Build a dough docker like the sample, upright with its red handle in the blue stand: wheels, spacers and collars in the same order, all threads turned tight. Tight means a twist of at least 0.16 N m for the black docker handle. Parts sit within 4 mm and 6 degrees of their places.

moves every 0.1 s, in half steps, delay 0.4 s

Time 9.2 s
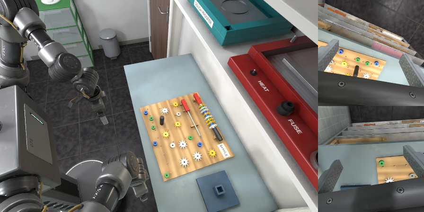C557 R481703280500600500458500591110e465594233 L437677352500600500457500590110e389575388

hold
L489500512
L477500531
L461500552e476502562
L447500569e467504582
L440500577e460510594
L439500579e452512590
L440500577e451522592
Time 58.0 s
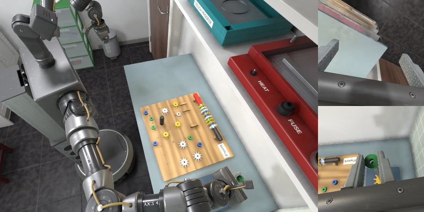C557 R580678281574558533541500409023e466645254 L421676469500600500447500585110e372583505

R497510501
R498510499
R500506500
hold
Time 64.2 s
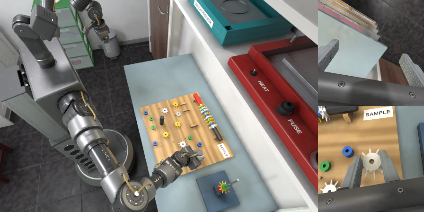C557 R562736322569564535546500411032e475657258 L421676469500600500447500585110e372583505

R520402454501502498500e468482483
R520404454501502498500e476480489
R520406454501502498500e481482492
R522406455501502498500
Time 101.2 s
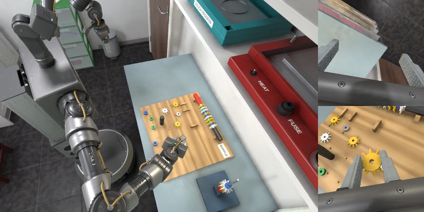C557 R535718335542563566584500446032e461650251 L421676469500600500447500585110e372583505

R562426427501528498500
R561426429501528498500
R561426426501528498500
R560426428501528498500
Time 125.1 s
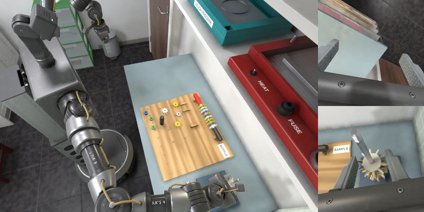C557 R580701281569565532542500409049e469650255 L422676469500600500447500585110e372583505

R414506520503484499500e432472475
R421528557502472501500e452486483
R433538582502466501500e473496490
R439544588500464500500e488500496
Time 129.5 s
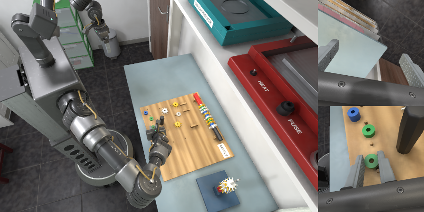C557 R494753373481564574597500524024e488673271 L422676469500600500447500585110e372583505

R504456497500502500500
R520438479500510500500
R542428459502520501500
R558428443502530501500
R566434436503534499500
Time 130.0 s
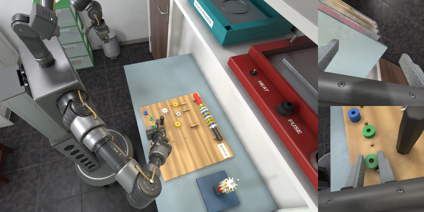C557 R494750373482565574597500524023e488671270 L422676469500600500447500585110e373583505

R568438432503534499500e444452456
R569438431503534499500e443460458
R569438431503534499500e442466464
R568438432503534499500
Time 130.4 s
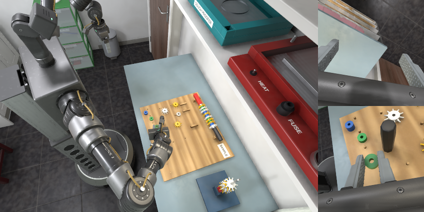C557 R501737366491564576599500511023e481662263 L421676470500600500447500585110e373583505

R569440431501536498500
R569440431501536498500
R569440431501534498500
R570438429503534499500
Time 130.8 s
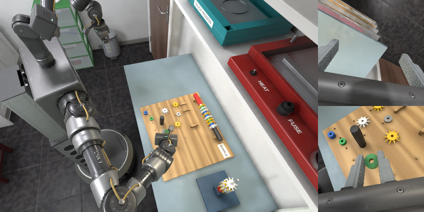C557 R517723349513563577599499484023e466652253 L421676469500600500447500585110e372583505

R569438431503534499500e473492490
R568438428501536498500e477496492
R568438428501536498500
R569438426501536498500
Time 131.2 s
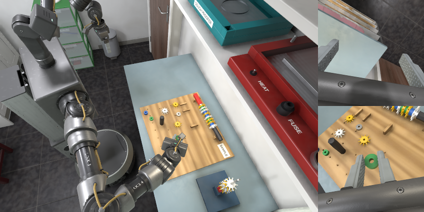C557 R532710335532562572592499460023e458647250 L421676469500600500447500585110e372583505

R568438428501534498500
R568440428501534498500
R567440427501536498500
R567438427501536498500
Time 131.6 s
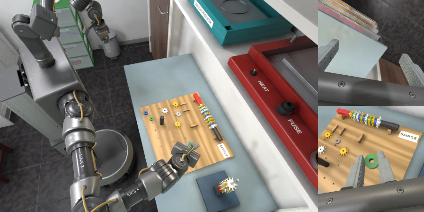C557 R546697319550561562578499438023e454645248 L421676469500600500447500585110e372583505

R568440425500534500500e530506512
R568444425502532501500e536514513
R567464427501526498500
R562486431501518498500
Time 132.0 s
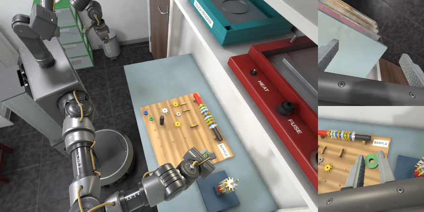C557 R560685304564559548561500420023e456644249 L422676469500600500447500585110e372583505

R552506442
R542510457
R524510477
hold
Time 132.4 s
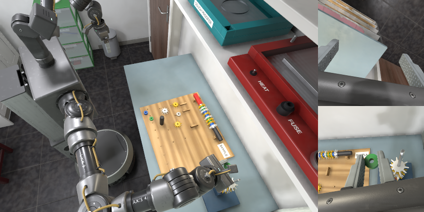C557 R573675288573559536544501410023e464647252 L421676469500600500447500585110e372583505

hold
hold
R498498499
hold
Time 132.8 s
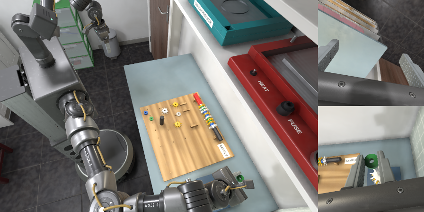C557 R581677281573559534542501409023e468648254 L422676469500600500447500585110e372583505

hold
R500502500
R497504501
R497506501
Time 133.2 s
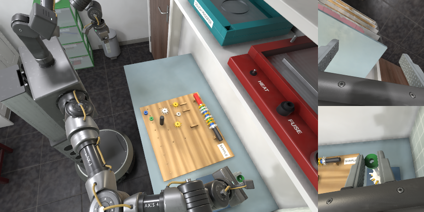C557 R580677281574559534541500409023e468648254 L421676469500600500447500585110e372583505

R498508499
R498512499
R498512499
R497510501
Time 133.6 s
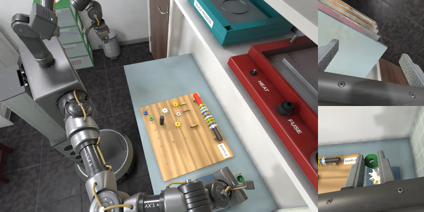C557 R580677281574559534541501409023e468648254 L422676469500600500447500585110e372583505

R496510500
R498512499
R498510499
hold
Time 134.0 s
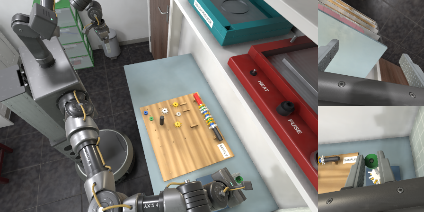C557 R580679280574559534542500409023e467648254 L422676469500600500447500585110e372583505

R500502500
R500500500
hold
hold
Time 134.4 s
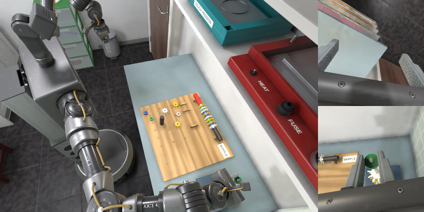C557 R579682280574559534542501409023e466648253 L421676469500600500447500585110e372583505

R500514500496500507500
R502532501494500511500
R504550502494500511500
R504558502496500507500
R502556501
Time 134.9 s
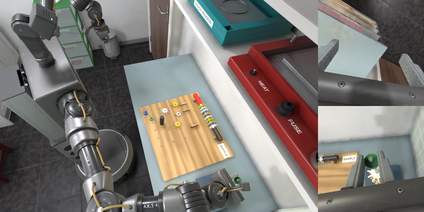C557 R579682280573559534541500409023e467648254 L421676469500600500447500585110e372583505

R502546501
R500534500
R500522500500500500519
R500512500
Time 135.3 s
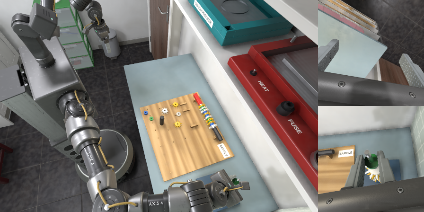C557 R580693280569565532542500409023e469649255 L422677469500600500447500585110e372583505

hold
hold
R496496498
R487484495
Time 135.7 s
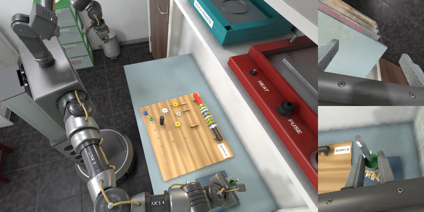C557 R580699280569565532542500409023e469650255 L421676469500600500447500585110e372583505

R471472491
R442474485
R421486491500496500507e426470469
R426510528500484500500e446488478
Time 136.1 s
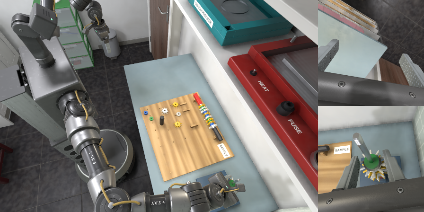C557 R580700280569565532542500409042e469650255 L422676469500600500447500585110e372583505

R446532571500474500500
R464546596502468501500
R471554600501466503500
R470550602500466500500
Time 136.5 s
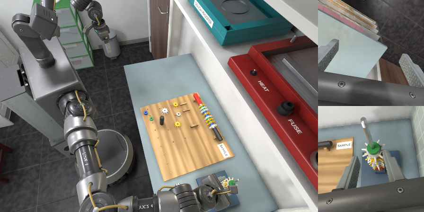C557 R568695279569565533543500410044e456644249 L421677469500600500447500585110e372583505

R466548600500466500500
R465546599500468500500
R466548597500468500500
R467550598500468500500
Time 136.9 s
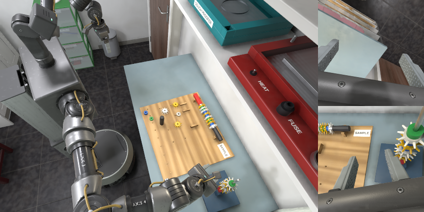C557 R561703295561565546560500420049e458645250 L422677469500600500447500585110e372583505

R469548599502466501500
R468548597502468501500
R467548596500468500500
R464548596500468500500
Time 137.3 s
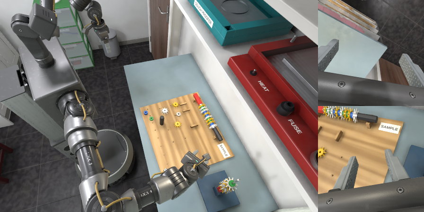C557 R553715318547565560579500438049e466650253 L421676469500600500447500585110e372583505

R463548598500466500500
R466548597500468500500
R468548594500468500500
R468548594500468500500
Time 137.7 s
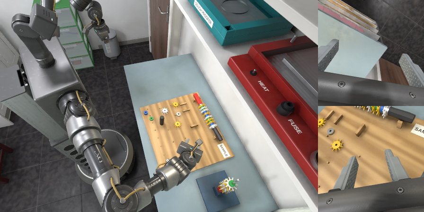C557 R548724336534565568589500455049e474655257 L422676469500600500447500585110e372583505

R466546593500468500500
R468544589500470500500e551538562
R473538576500474500500
R484520546501484498500
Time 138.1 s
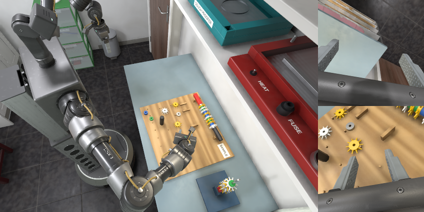C557 R540735359515565575598500480049e487666269 L422676469500600500447500585110e372583505

R491508516
hold
hold
hold
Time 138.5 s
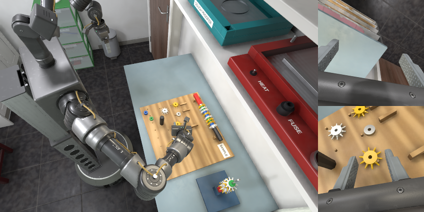C557 R534743374501565576600500499049e494672278 L422677469500600500447500585110e372583505

R500502504500488500500
R498506508500474500500
R497508510499466502500
R498510508499464502500
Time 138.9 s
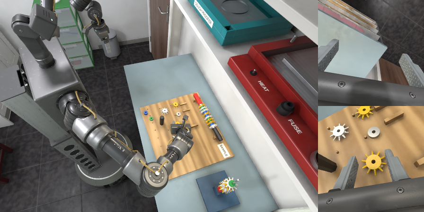C557 R533744376499564576600500502049e495673279 L421676469500600500447500585110e372583505

R499516506500474500500
R498524504500486500500
R497530501500494500500
R500528500
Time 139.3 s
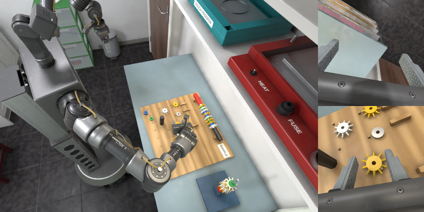C557 R533745378487564575599500517049e499674284 L421676469500600500447500585110e372583505

R500518500
hold
hold
R499504497498500499460
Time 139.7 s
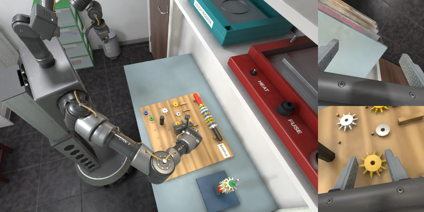C557 R533751378477564573596500530049e503677291 L421676469500600500447500585110e372583505

R501504498498500499460
R501504498497500501460
hold
R499500502500502500466
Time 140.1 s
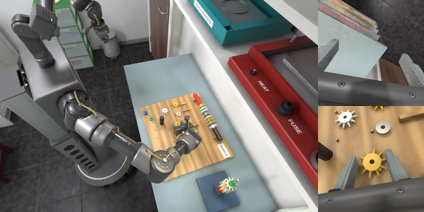C557 R533752379477564573595500530049e503677291 L421676469500600500447500585110e372583505

R501500503
R502496501
R502478501
R505454496500502500500
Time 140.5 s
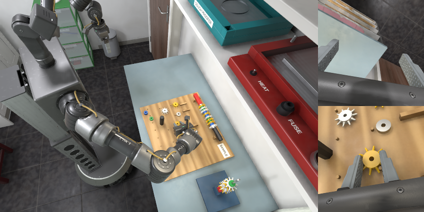C557 R532752378477565573596500529031e502677291 L421676469500600500447500585110e372583505

R513432475500512500500
R524424452503524499500
R534424432503532499500
R539428423503536499500
